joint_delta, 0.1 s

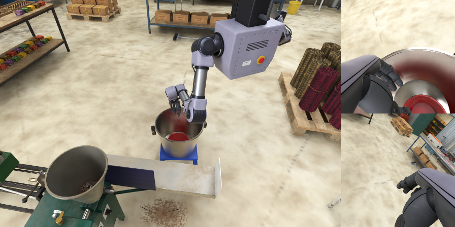R joints 43 55 126 -116 115 -148, 410 -307 1154, 0 0 -100, 100 0 0, 96, tips 15 -12 123, 26 105 124, 5 106 125, -16 106 122, -40 102 103. L joints -34 16 121 28 -75 -15, 194 280 675, -41 -2 -91, -83 42 37, 40, tips 15 -19 125, 23 -75 125, 5 -74 126, -13 -74 122, -34 -75 109. Torso joints 421. Base. Camera -798 731 1698, 68 -26 -69, -37 -93 -1

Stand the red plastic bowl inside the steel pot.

done
